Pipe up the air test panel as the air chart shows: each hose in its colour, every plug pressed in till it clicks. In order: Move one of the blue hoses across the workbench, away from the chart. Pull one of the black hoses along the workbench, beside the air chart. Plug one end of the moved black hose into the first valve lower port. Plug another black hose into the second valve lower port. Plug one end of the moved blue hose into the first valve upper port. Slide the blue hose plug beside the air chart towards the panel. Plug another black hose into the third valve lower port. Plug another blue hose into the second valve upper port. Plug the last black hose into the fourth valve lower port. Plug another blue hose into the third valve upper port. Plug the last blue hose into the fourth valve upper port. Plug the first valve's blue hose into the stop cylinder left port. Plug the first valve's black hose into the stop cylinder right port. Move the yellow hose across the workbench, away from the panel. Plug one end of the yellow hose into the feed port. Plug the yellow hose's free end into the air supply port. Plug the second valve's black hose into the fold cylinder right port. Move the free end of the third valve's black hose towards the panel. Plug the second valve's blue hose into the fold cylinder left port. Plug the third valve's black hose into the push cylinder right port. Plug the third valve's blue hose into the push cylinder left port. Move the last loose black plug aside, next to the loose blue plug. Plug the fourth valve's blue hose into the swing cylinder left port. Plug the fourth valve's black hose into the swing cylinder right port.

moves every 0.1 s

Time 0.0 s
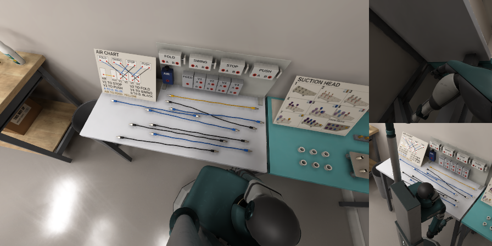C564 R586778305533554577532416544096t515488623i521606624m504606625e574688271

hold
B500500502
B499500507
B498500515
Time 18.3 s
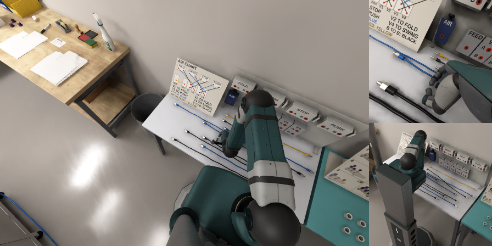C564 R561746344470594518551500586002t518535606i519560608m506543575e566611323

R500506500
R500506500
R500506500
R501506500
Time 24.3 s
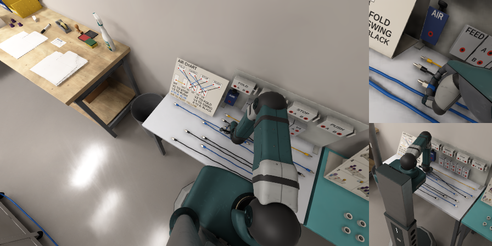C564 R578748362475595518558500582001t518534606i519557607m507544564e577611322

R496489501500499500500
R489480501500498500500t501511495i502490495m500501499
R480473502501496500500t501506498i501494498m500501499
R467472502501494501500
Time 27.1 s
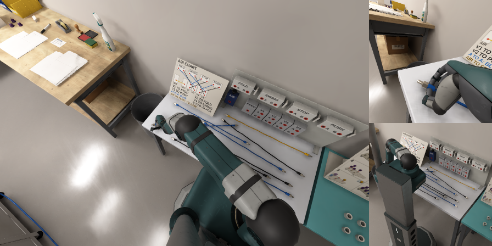C564 R455748369456590496491500600002t518534606i520557607m507545562e509626307

Rt502507497i500495497
R501501500500500500500t502508496i500493496
Rt501507497i501493497
Rt501506497i501495498
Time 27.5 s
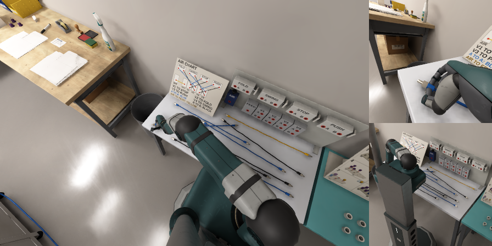C564 R455748369456590496491500600003t519534606i519558607m507545562e509626307

Rt500502499i500498499
Rt500499500i500501500
Rt500497500i500503500
Rt500495500i500505500
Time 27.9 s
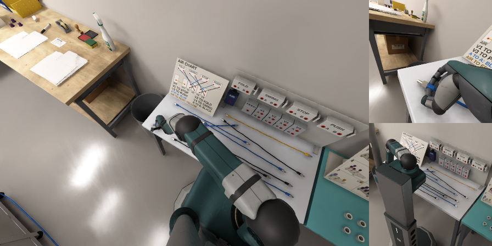C564 R455748369457590496491500600004t519533606i519559608m507545562e509626307

Rt498490501i498511500m500499505
Rt498490501i498512500m500498507
Rt498491502m500499508
Rt498494500i500501500m500500506
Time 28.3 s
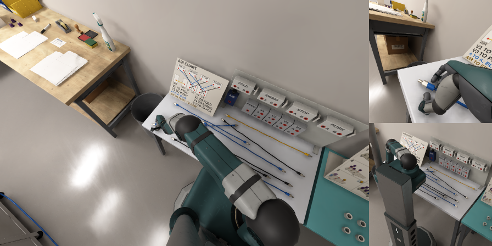C564 R455748369456590496491500600020t518522607i517572607m507543569e509626307

R500496499t498498499i499500500m500500505
R501489499t499504499i500497500m500500502
R507479500500501500500t501509498i501495498m500500498
R517474500500502500500t501511498i501491497m500500497
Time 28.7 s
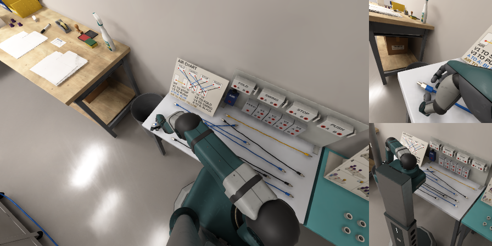C564 R456745369456590496491500600019t516523606i517570607m507544573e509621308

R530474499500504500500t500499500i500499500m500500501
R540478497500506500500t500499501i500499501m500500501
R550482497500508501500t500495501i500501502m500500503
R556487496500509500500t500501500i500497500m499500500
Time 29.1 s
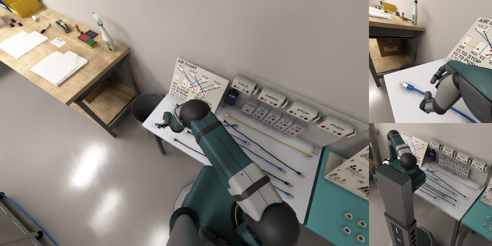C564 R469735368456590500498500600013t517526606i518566607m507543573e514606312

R561493496499510500500t500501501i499501501m500500501
R562497496499511500500t500502500i500499500
R562500496500511500500i500502500m500500501
R562500497500512500500i500501500
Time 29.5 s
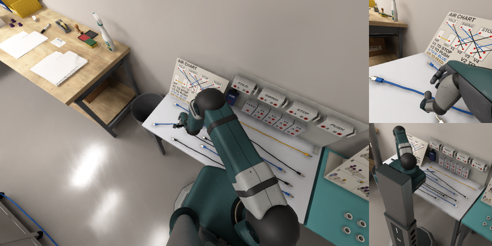C564 R498732367456589507516500599012t517527606i518565607m506543574e526600317

R561501497500512500500
R559501497500512500500
R560501496500512500500
R562500496500513500500
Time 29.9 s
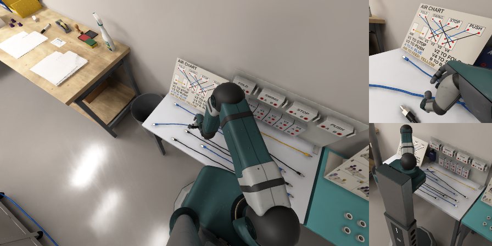C564 R522732365457589515533500594012t517528606i517566607m506543574e540599321

R563500497500514500500
R563500497500514500500
R563501496500514500500
R561502497500514500500
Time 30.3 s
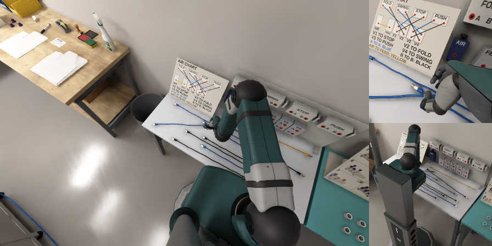C564 R548732364461589523551500586012t517528606i517566607m506543574e557599323

R557505496500513500500
R552507496500511499500
R549509497500510499500
R545510497500510500500
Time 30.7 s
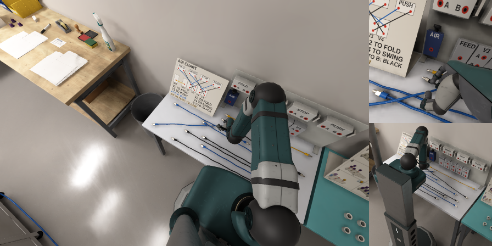C564 R567735363465589529564500577012t517528606i517566607m506543574e571602322

R535508498500508500500
R523506498500505500500
R512503499
hold
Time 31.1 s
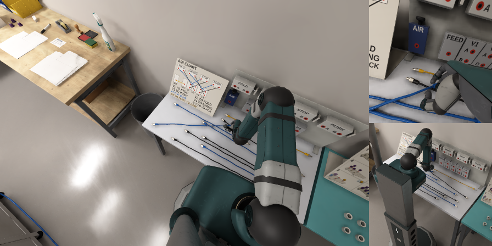C564 R580738363468589532571500570012t517528606i517566607m506543574e578604321

hold
hold
R497503508t500501500i500499500
R494507517501499501500t501504499i501496499m500500499
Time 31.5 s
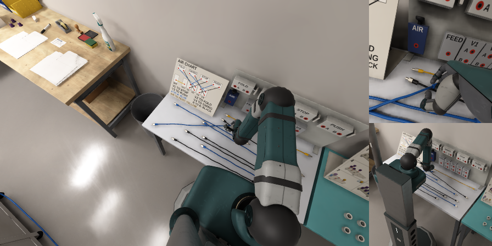C564 R580738363468589532571500570012t517528606i517566607m506543574e578605321

R491512526502498501500t500501500i500499500m500501500
R489515529502498501500t501504499i501496499m500500498
R491517523t500500501i500499500m500500501
R495517513501499501500t500503499i500496499m500500499
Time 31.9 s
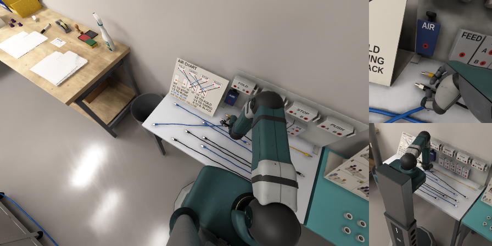C564 R576744374465588533569500572007t518531605i518563607m506544573e574613322

R499514505t500499501i499501501m500500501
R500511501m500500501
R501507500t500498501
R500503500500500500500
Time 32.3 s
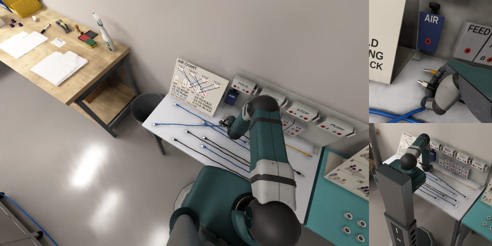C564 R575748376465587534569500572008t518531606i518563608m506543574e573617322

Rt500504500i501495500
hold
hold
Rt500499500i500499500
